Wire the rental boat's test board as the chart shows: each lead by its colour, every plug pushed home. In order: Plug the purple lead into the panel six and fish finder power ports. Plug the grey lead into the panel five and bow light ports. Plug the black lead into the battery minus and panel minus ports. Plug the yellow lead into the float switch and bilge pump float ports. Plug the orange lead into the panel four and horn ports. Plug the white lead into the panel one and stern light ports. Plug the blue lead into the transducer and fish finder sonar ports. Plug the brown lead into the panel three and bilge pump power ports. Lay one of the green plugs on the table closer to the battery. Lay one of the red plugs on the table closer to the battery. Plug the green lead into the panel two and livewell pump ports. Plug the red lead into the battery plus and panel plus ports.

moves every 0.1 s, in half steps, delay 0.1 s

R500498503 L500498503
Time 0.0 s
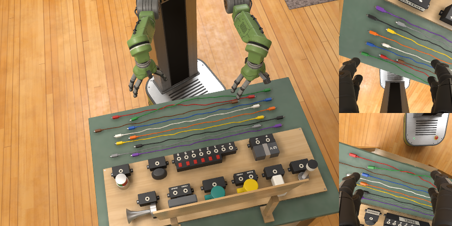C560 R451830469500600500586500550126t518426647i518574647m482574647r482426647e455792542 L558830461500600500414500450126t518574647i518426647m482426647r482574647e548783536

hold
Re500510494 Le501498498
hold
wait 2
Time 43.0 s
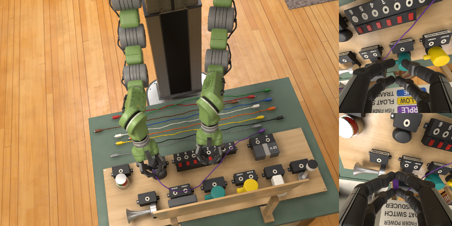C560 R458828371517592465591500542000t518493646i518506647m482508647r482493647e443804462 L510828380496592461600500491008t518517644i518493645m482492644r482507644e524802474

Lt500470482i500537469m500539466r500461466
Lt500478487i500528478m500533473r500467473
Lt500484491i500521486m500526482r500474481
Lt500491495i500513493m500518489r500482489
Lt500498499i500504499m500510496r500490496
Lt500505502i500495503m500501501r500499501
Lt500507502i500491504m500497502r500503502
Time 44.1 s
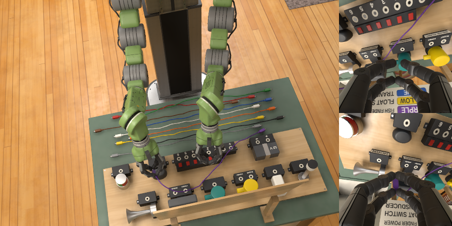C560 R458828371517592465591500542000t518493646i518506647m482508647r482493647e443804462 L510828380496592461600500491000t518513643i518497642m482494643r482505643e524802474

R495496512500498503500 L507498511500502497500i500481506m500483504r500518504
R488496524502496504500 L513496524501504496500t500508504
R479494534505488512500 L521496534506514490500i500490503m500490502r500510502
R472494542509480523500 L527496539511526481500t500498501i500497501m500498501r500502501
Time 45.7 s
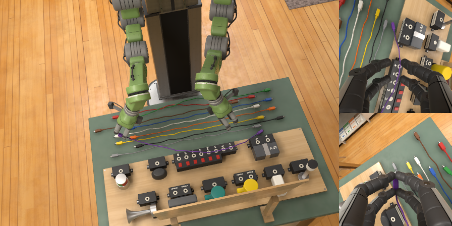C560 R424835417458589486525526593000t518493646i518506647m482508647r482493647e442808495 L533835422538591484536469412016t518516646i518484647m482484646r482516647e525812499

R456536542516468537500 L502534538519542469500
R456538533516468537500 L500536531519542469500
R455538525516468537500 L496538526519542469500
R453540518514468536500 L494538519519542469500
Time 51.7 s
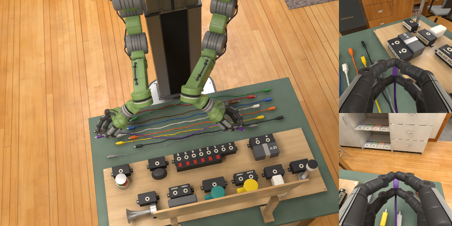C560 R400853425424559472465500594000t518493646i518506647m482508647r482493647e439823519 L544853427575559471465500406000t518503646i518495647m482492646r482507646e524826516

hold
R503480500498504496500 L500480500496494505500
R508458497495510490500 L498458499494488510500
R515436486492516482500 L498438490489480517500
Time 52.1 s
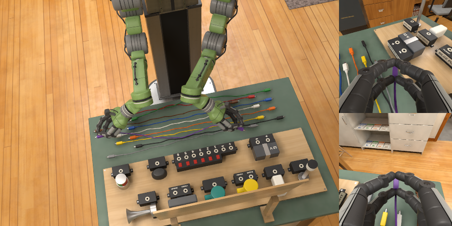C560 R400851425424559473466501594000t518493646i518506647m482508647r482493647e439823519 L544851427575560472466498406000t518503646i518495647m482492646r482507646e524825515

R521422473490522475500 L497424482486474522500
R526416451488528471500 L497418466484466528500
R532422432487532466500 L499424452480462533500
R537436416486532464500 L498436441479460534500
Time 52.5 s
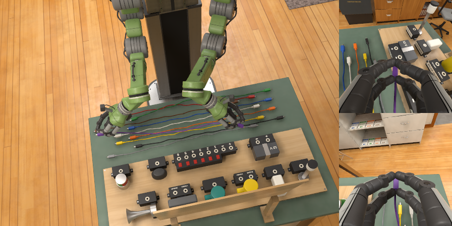C560 R404836419431570479483513598000t518493646i518506647m482508647r482493647e440816505 L543836422569569479486485402000t518503646i518495647m482492646r482507646e522817505

R540450408486530464500 L498450435480460533500
R542462404485530466500 L498464432480462533500
R545472401485530466500 L495474432479462534500
R548482404485532466500t500501499i500497498 L492482433477462533500
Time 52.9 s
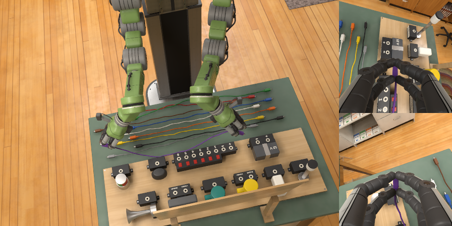C560 R413826399447584486511523597000t518493646i518506647m482507646r482494646e441802480 L542826408556582487520471407000t518503646i518495647m482492646r482507646e522803487

R552488408483532464500r500504498 L486490433476460535500
R556496416483532462500 L480496438477460536500
R558500429481532460500t500502499 L474498444476460537500
R560502446480532462500 L467502453474460536500
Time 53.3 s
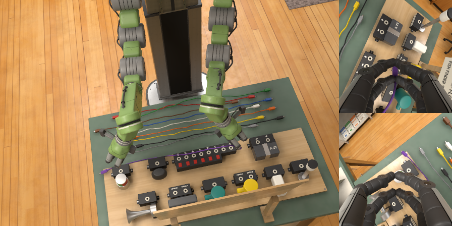C560 R425824379467594488541526588000t518493645i518506646m482507646r482494646e441790460 L538824393538592487555467423000t518503646i518495647m482492646r482507646e525794473

R562504461480534462500m500496498 L460504463474458536500
R563506475480534462500i500497499 L452504473474458536500
R561508487481532460500 L450506478473460538500
R562510498483532462500 L446510486475460539500
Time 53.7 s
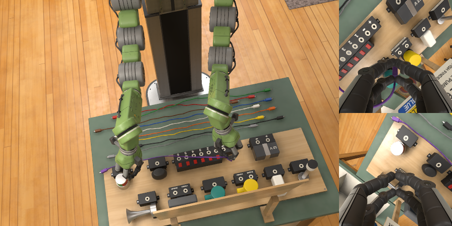C560 R438825368490598481568521570000t518493645i518506646m482507646r482494646e441789454 L529825383519596480583474451000t518503646i518495647m482492646r482507646e526791468

R560512507483534462500 L444510492476460537500
R555514513485530466500 L447510497477462533500
R547510516486526470500 L453510502481468528500
R538508517491516479500 L459508505489480519500
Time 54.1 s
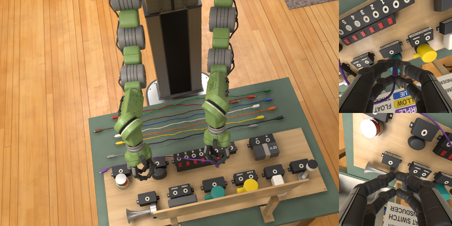C560 R451827368510595470586507550000t518493645i518506646m482507646r482494646e441799458 L517827380502594466598492481000t518503646i518495647m482492646r482507646e525799472

R531506516495508490500 L468506504494490510500
R521502510t500503499 L482502503
hold
Rr500503498
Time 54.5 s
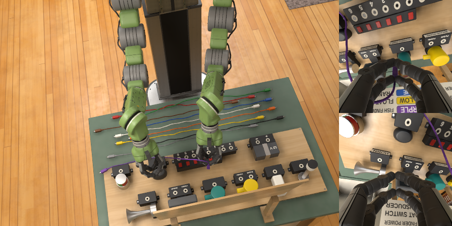C560 R458828371516592464591501542000t518493645i518506646m482507646r482494646e443804462 L510828380497592461600500492000t518503646i518495647m482492646r482507646e524802474

hold
Rt500502499
Rm500497499
L502498504
L502498504
L502498504
Ri500496499
hold
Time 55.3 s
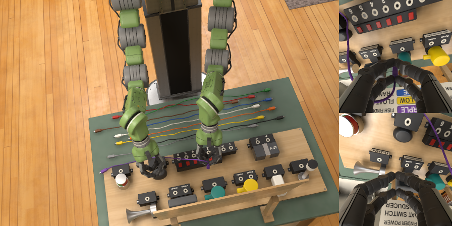C560 R458828370516592464591501542000t518493645i518506646m482507646r482494646e443804462 L510828380497592461600500492000t518503646i518495647m482492646r482507646e524802474

hold
Rt500501499i500498499m500498499r500502499 L502500520503504497500
R499498504t500496500i500504500m500502500r500497500 L502502538506508492500
R498496509t500490501i500511501m500508501r500492501 L503504558509512489500
R495496512t500489501i500513501m500509501r500491501 L506506573513518485500
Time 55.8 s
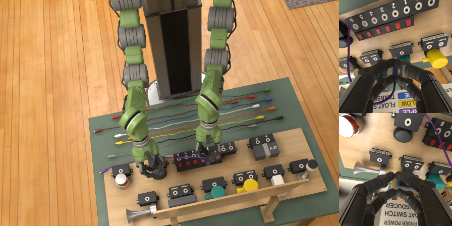C560 R458828371516592464591501542000t518491645i518508646m482508646r482492646e443804462 L510829385499593464599497488000t518503646i518495647m482492646r482507646e523804476

R491498516500492506500i500509501 L507510587518522482500
R487500521502484513500t500497500i500504500 L509514594521524478500
R481500528503474521500t500501500i500500499 L512518594522526477500
R476502535505466528500 L516522592524528475500
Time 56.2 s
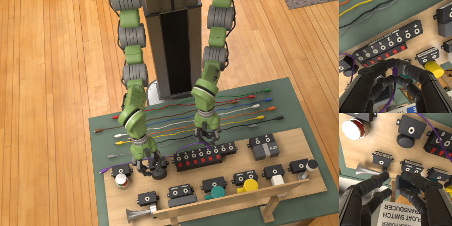C560 R455828374513593466586506550021t518482646i518518647m482516647r482484647e442805464 L512832404507596475595486471000t518503646i518495647m482492646r482507646e522810484

R473506540505460531500i500499500 L521524592525530474500
R471508546505458534500 L527528592528532474500
R467510554504456535500 L530528588529534472500
R468512559506456536500i500499500 L534528587529534469500
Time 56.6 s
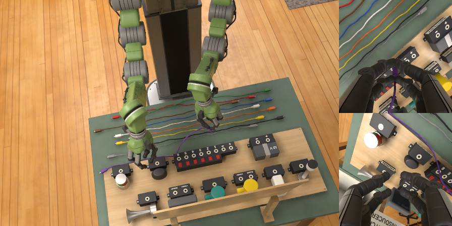C560 R448830383500596471565522573018t518483646i518517647m482516647r482484647e443806468 L517837424521597489581477447000t518503646i518495647m482492646r482507646e522810496

R469518561506454536500t500501501i500498500m500499500 L536530581529534469500
R472520560504454538500 L539530575529536469500
R476522559504454538500i500499500 L541526569529536469500r500455462
R482524558506454539500t500501500 L541524566529534469500
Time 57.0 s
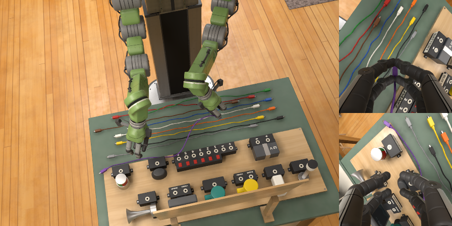C560 R441834395485594471529532590016t518484647i518515647m482515647r482484647e443811479 L525843440540592500559474423000t518503646i518495647m482492646r482507646e524807510

R489528553507454538500 L543520560529534469500
R492530549506454536500 L544518559529536469500
R496530544504454538500e501520535 L545518555527536468500e512492544
R502532541504456538500e502528565 L547516550527534468500e513506543
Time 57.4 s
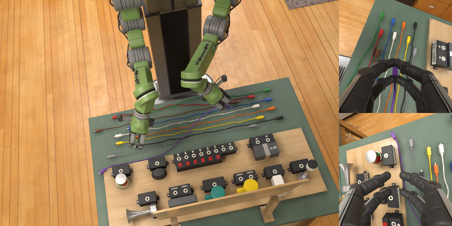C560 R438840406470589466487531594015t518484647i518515647m482515647r482484647e444817493 L535848453560580504531482407000t518503646i518495647m482492646r482507646e526806520

R506534536503456537500e498526567 L550514546529534469500e515524541
R508536533504454535500e495524564 L554512541526532472500e519530545
R509534526504454535500e497510534 L560512538518524479500e524526549
R509534521504456535500e491520553 L564512536512514486500e513512527
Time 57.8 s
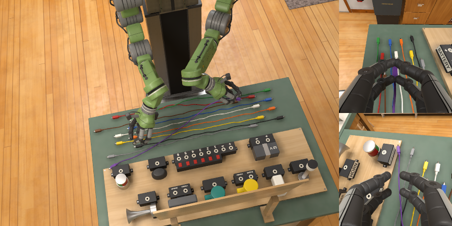C560 R439847413460581457449519584015t518485647i518515647m482515647r482484647e443823507 L546850462576565501505496400000t518503646i518495647m482492646r482507646e530809531

R508532515502460531500 L561512531
R508528509502466528500e493508523 L553508524500502497500e517520538
R505518504502476520500 L540506515
R503512503501484511500 L525504508
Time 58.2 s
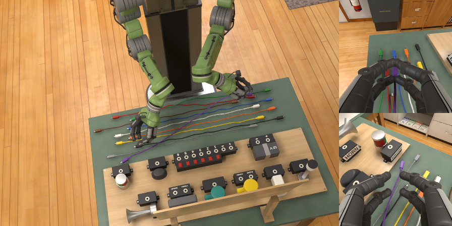C560 R441853415455572448426502567015t518485647i518515647m482515647r482484647e442826517 L559852468579562500500500400000t518503646i518495647m482492646r482507646e534813540

R502504501499492504500 L512502505
hold
hold
R499498502500500500500
hold
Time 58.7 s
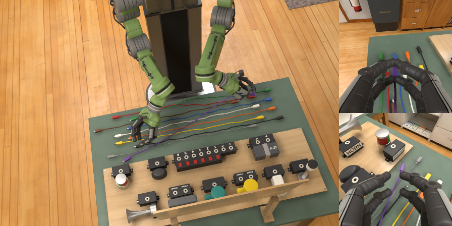C560 R441854415456571445422500563015t518485647i518515647m482515647r482484647e441827519 L561853468579561500501500400000t518503646i518495647m482492646r482507646e535814542

R500498503
hold
L499498502
hold
L499500502
L499500502
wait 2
R479512487495504506500
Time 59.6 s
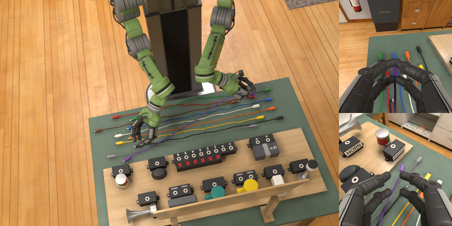C560 R441854415456571445422500563015t518485647i518515647m482515647r482484647e441827519 L561853468579561500501500400000t518503646i518495647m482492646r482507646e535814542

R458526472487508512500
R449536464481510516500
R447542463477510520500
R455544469476512522500
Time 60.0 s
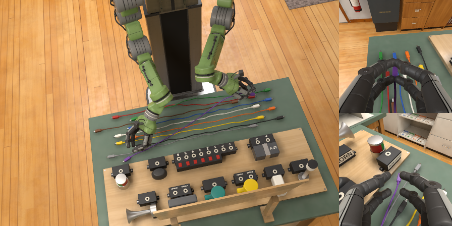C560 R432860409446561442426499567015t518485647i518515647m482515647r482484647e441829518 L561853468579561500501500400000t518503646i518495647m482492646r482507646e535814542

R466540479476512522500
R479530487480510517500
R491520495485508514500
R503510497491504508500
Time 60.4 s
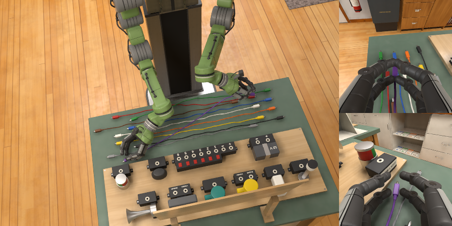C560 R425867404434544439432500573015t518485647i518515647m482515647r482484647e442833515 L561853468579561500501500400000t518503646i518495647m482492646r482507646e535814542

R510504498
R514502502
R515504507
R509504508
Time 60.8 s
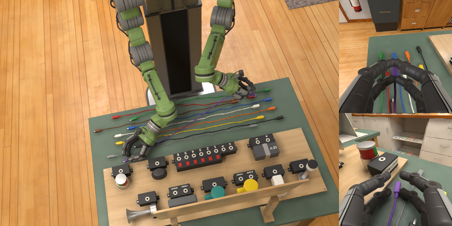C560 R428869404432541439433500574015t518485647i518515647m482515647r482484647e443833514 L561853468579561500501500400000t518503646i518495647m482492646r482507646e535814542

R502506504
hold
hold
Rt500504500i500496500m500496500r500503500
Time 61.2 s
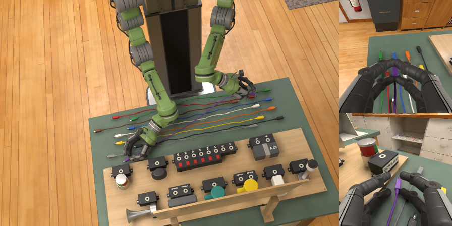C560 R428870404432541439433500574015t518485647i518515647m482515647r482484647e443833514 L561853468579561500501500400000t518503646i518495647m482492646r482507646e535814542

Rt500506500i500494500m500494500r500506500
Rt500506500
Rt500506500i500494500m500493500r500506500
Rt500506500i500494500m500493499r500506500
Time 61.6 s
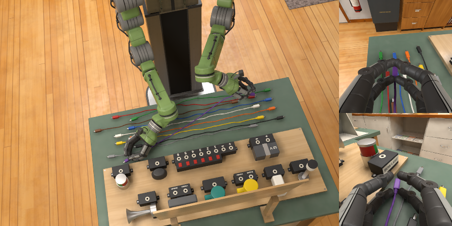C560 R428870404432541439433500574004t518490647i518510647m482512648r482489647e443833514 L561853468579561500501500400000t518503646i518495647m482492646r482507646e535814542

Rt500506500i500494500m500492499r500506500
Rt500506499i500494499m500497498r500501499
Rt500506499i500492499m500498498
Rt500511494i500484492m500482492r500516492
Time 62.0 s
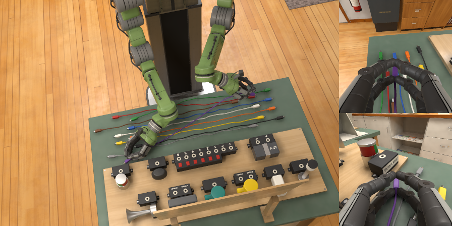C560 R428870404432541439433500574000t518495648i518507648m482510648r482491648e443833514 L561853468579561500501500400000t518503646i518495647m482492646r482507646e535814542

R503492503t500522486i500468479m500466480r500533481
R506482505501498498500t500532476i500455462m500454465r500545466
R508464506507494495500t500534474i500453458m500452460r500548461
R508450509512488489500
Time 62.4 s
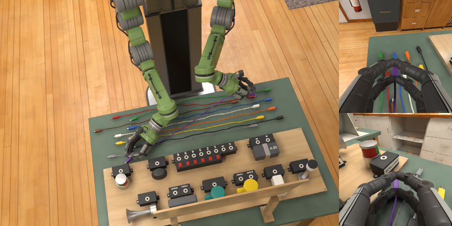C560 R429867405433542438432500573000t518497646i518506647m482508647r482493647e443833514 L561853468579561500501500400000t518503646i518495647m482492646r482507646e535814542

R508442509515484486500
R509442508515482486500r500547460
R509450505513484488500
R506464505511488491500
